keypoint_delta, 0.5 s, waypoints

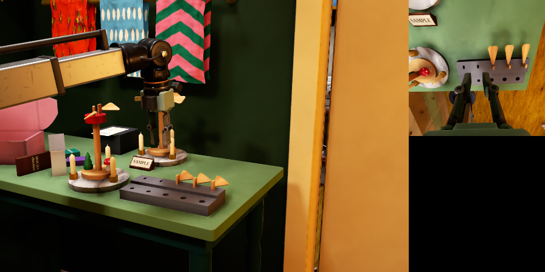R -116 275 1099, 4 99 10, 89 1 -45, 24. Base. Camera 426, 0 24 97, 100 0 0

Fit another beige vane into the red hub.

R546561471502499504503499505 B500500500
